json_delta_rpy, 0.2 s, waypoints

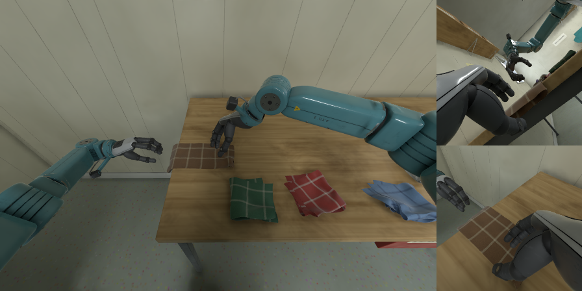R 549 2 879, -39 40 -83, 91 31 -28, 44, tips 15 17 124, 21 76 125, 4 76 126. L 586 228 801, 4 -82 -57, -3 57 -82, 45, tips 15 -17 124, 21 -77 126, 4 -77 126. Base. Head 0 45. Camera 210 0 1227, 71 0 -71, 0 -100 0

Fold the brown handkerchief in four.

{"right": {"position": {"x": 4.0, "y": 26.0, "z": -11.9}, "rotation": {"roll": 5.6, "pitch": 3.4, "yaw": 2.2}, "grip": 0.46, "thumb": {"thumb_x": -0.2, "thumb_y": -0.2, "thumb_z": 0.0}, "index": {"index_x": 0.0, "index_y": 0.1, "index_z": 0.0}, "middle": {"middle_x": 0.0, "middle_y": 0.1, "middle_z": 0.0}}, "left": {"thumb": {"thumb_x": 0.1, "thumb_y": -0.4, "thumb_z": 0.0}, "index": {"index_x": 0.0, "index_y": -0.1, "index_z": 0.0}, "middle": {"middle_x": 0.0, "middle_y": 0.1, "middle_z": 0.0}}, "base": {"forward": 0.0, "left": -0.2, "turn_left": 0.0}}
